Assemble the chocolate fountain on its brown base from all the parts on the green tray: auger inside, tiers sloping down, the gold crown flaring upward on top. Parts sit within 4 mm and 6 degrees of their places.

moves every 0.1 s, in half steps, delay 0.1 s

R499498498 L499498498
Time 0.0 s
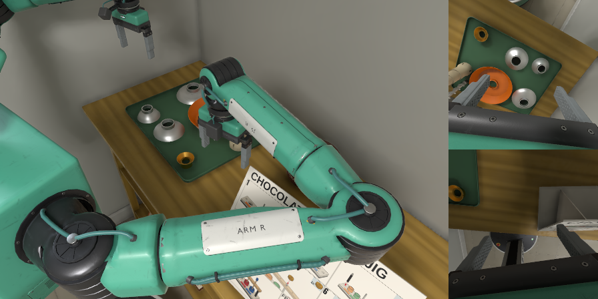C545 R499651397500600500579500439110e548608319 L433632490500600499421500562110e341589485

R499492498 L499494498
R499480498e500484503 L498480497e504484502
R499462498e500464503 L498462497e504464502
R498450497e500452503 L498448497e504450502
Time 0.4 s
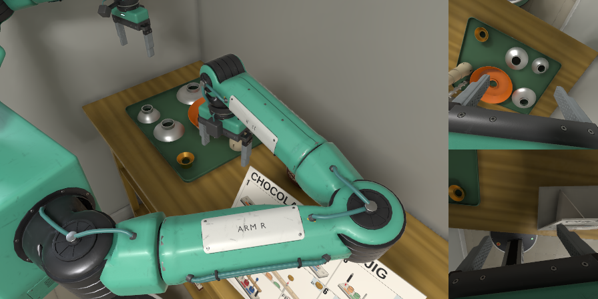C545 R499647397500600500579500439110e548604319 L433628490500600499421500562110e341585485

R498444497e500450503 L498444497e506450501
R499442498e500450503 L499442498e506452501
R499450498e500454503 L499450498e506454501
R499464498e500460503 L499464498e504460502
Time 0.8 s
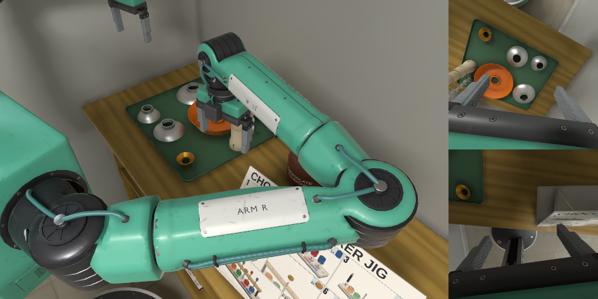C545 R499634397500600500579500439110e548593319 L433616490500600499421500562110e341575485

R499482498e500478503 L499482498e504476502
hold
hold
L499496498
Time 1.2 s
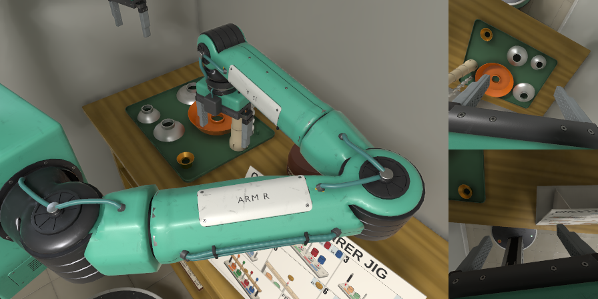C545 R499634397500600500579500439110e548591319 L433615490499600499421500562110e341571485

hold
hold
B500500495
B500500484
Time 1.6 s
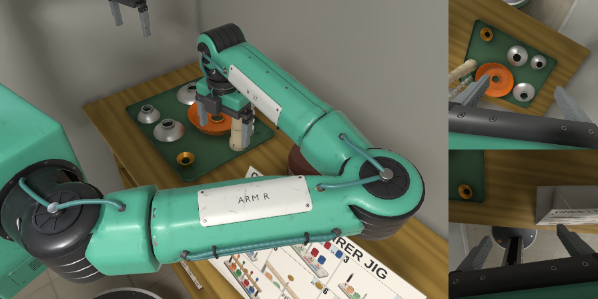C545 R499633396500600500578500438110e548591318 L434615490500600499422500562110e342571485

B500500470
B500500457
B500500446
B500500436
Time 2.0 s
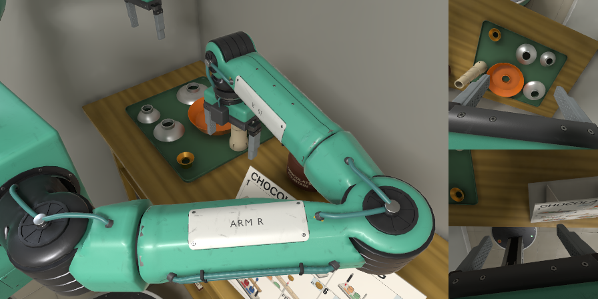C545 R505633384500600500571500430110e545591300 L451615484500600499429501571110e359571489

B500500428
B500500425
B500500421
B500500421
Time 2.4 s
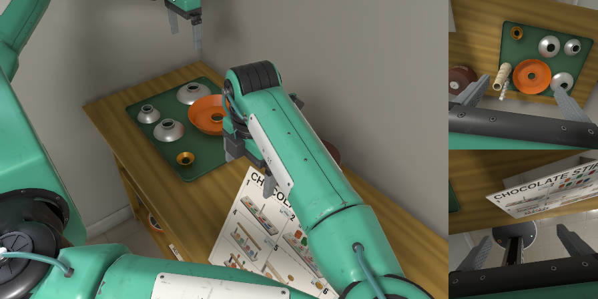C545 R513633354500600500552500415110e534591267 L485615464499600499448500586110e392571492

B500500425
B500500430
B500500440
B500500449
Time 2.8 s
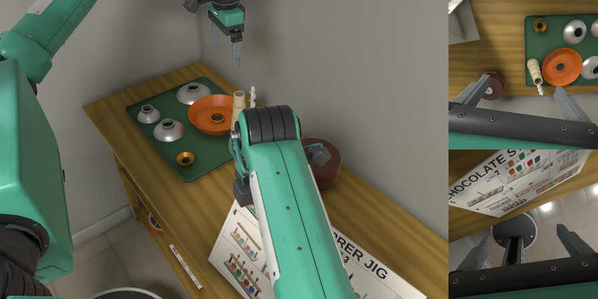C545 R514633332500600500536500407110e517591240 L505615445499600499464500593110e423571488

B500500461
B500500475
B500500488
hold
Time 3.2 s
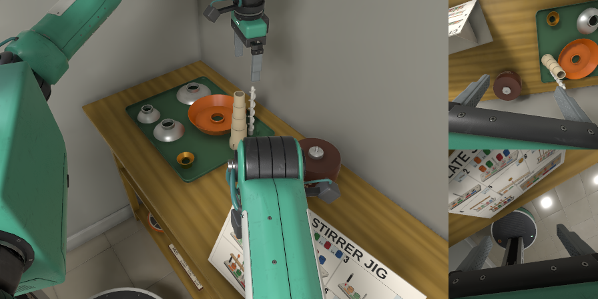C545 R513633322500600500529500404110e508591230 L514615435499600500472500596110e436571485

hold
hold
hold
hold
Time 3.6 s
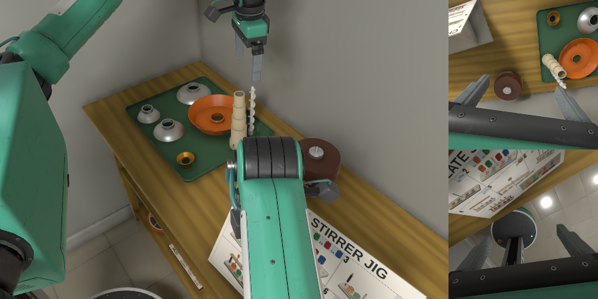C545 R513633322500600500529500404110e508591230 L514615436499600499472500596110e436571485

E506499
E528496
E560492
E595488
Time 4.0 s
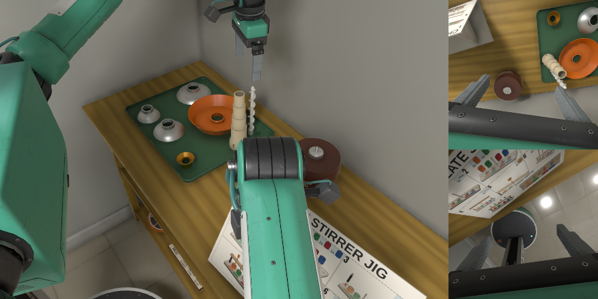C545 R513633322500600500529500404110e508591230 L514615436499600499472500596110e436571485

E619485
E629484
E621485
E596488
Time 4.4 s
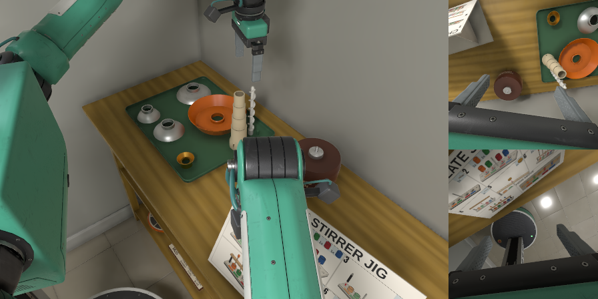C545 R513633322500600500529500404110e508591230 L514615436499600499472500596110e436571485

E560492
hold
hold
hold
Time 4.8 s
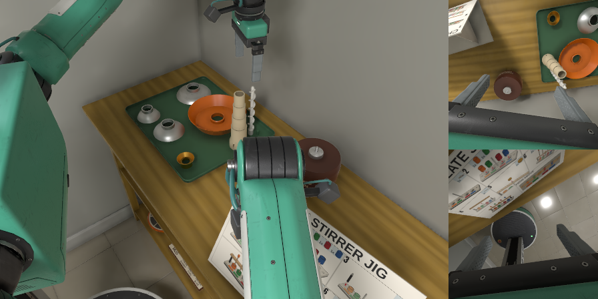C545 R513633322500600500529500404110e508591230 L514615436499600499472500596110e436571485

hold
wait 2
L491508516498496501500
L486520537497492504497
L476536562495486507500
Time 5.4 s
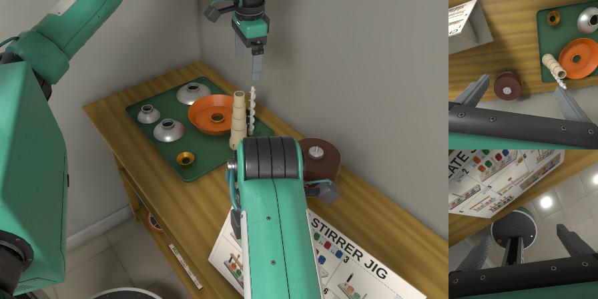C545 R513633322500600500529500404110e508591230 L513616438498600499470501595110e433573487

L471546578493484508497
L467552588491482509500
L466552590491480509497e453530527
L467552587494480510500
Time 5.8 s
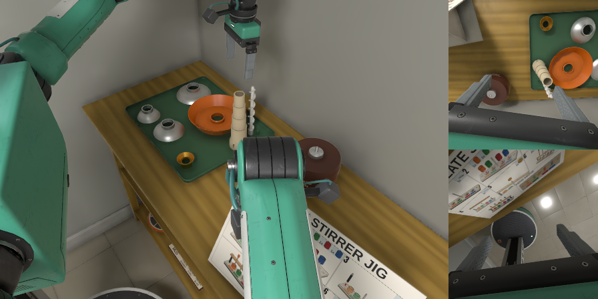C545 R513633322500600500529500404110e508591230 L507626454493599493459504591102e424580493

L467552588494480510500
L467552588494480510500
L468554589492480511495
L469554587493482508500
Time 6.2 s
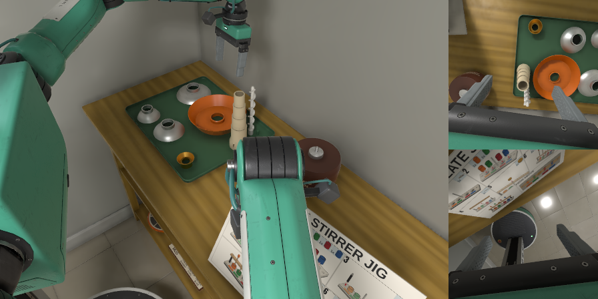C545 R513633322500600500529500404110e508591230 L501637473487598486446505584097e415587497

L470558584493480508500e480522509
L470564579494480510500
L473570573494480510496
L475578565493482508500
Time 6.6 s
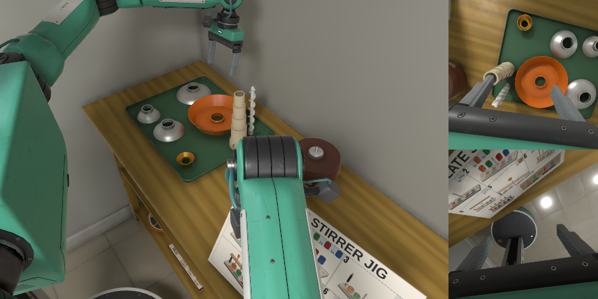C545 R513633322500600500529500404110e508591230 L495650491482596478434505575093e411592499

L478584557493482508500
L480590549492480511500
L485594540494480510495
L487600532493480508500e532536492
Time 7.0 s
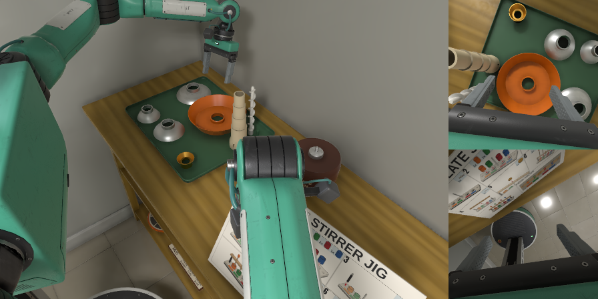C545 R513633322500600500529500404110e508591230 L491671503479593469423503563088e413600499

L489602522493482508500
L492600511493482508500
L496598505494482510497
L497576499495486507500
